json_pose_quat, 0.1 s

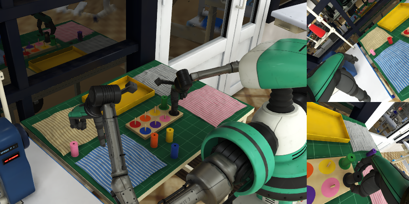R 578 -126 864, 0 0 -100, 75 -67 0, 37, tips 15 20 125, 24 72 126, 7 73 125, -10 40 66, -22 39 59. L 426 417 1088, 0 0 -100, -100 1 0, 96, tips 15 12 123, 23 -106 124, 6 -106 125, -10 -40 66, -21 -39 60. Base. Camera -272 853 1764, 58 -58 -57, -68 -73 4
{"right": {"position": [0.578, -0.126, 0.864], "rotation": [0.000, -0.913, -0.408, 0.002], "gripper": 0.037, "thumb": [0.015, 0.020, 0.125], "index": [0.024, 0.072, 0.126], "middle": [0.007, 0.073, 0.125], "ring": [-0.010, 0.040, 0.066], "little": [-0.022, 0.039, 0.059]}, "left": {"position": [0.426, 0.417, 1.088], "rotation": [0.001, 0.704, -0.710, -0.001], "gripper": 0.096, "thumb": [0.015, 0.012, 0.123], "index": [0.023, -0.106, 0.124], "middle": [0.006, -0.106, 0.125], "ring": [-0.010, -0.040, 0.066], "little": [-0.021, -0.039, 0.060]}, "base": [0.000, 0.000, 0.000]}

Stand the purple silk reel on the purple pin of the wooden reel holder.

{"right": {"position": [0.578, -0.127, 0.868], "gripper": 0.048, "thumb": [0.015, 0.014, 0.125], "index": [0.024, 0.079, 0.126], "middle": [0.007, 0.079, 0.125], "little": [-0.021, 0.039, 0.059]}}
